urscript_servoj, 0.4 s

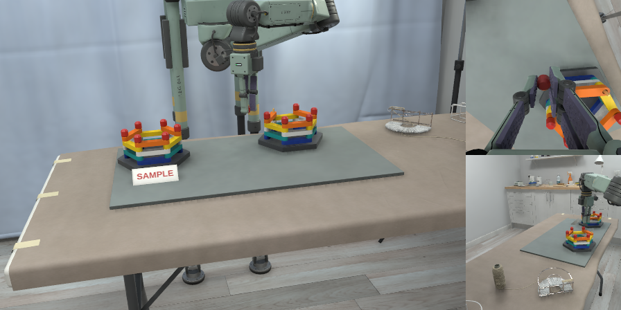R joints -71 108 73 127 66 92 67, 584 15 133, 1 0 -100, -81 59 -1, 16. Torso joints 551. Base. Camera 1828 -242 470, -92 16 -36, 18 98 -4
servoj([-1.2305, 1.8803, 1.2699, 2.2116, 1.1522, 1.6066, 1.1629])
rq_move(221)
set_torso([0.551])
set_base([0.000, 0.000, 0.0000])

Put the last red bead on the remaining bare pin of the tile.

servoj([-1.5113, 1.8173, 1.1760, 2.3209, 1.1205, 1.6769, 1.3172])
rq_move(254)
set_torso([0.549])
set_base([0.000, 0.000, -0.0001])
